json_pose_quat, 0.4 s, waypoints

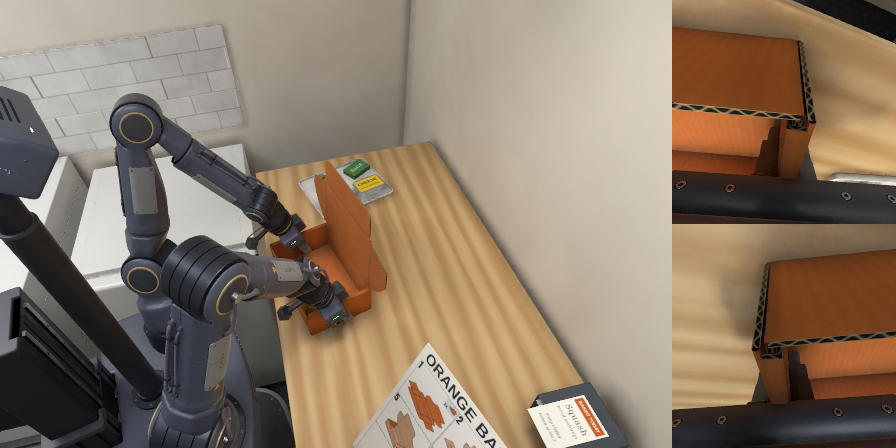R 428 -43 23, 42 1 -91, -1 100 0, 10. L 424 197 22, 40 0 -92, -1 100 -1, 10. Base. Camera 209 -588 933, 26 65 -72, 90 -43 -6
{"right": {"position": [0.428, -0.043, 0.023], "rotation": [0.217, -0.004, 0.976, 0.003], "gripper": 0.010}, "left": {"position": [0.424, 0.197, 0.022], "rotation": [0.205, -0.008, 0.979, -0.002], "gripper": 0.010}, "base": [0.000, 0.000, 0.000]}

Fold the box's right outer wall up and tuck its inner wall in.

{"right": {"position": [0.429, -0.042, 0.024], "rotation": [0.224, -0.004, 0.974, 0.005], "gripper": 0.030}, "left": {"position": [0.428, 0.199, 0.025], "rotation": [0.222, -0.008, 0.975, -0.003], "gripper": 0.030}}
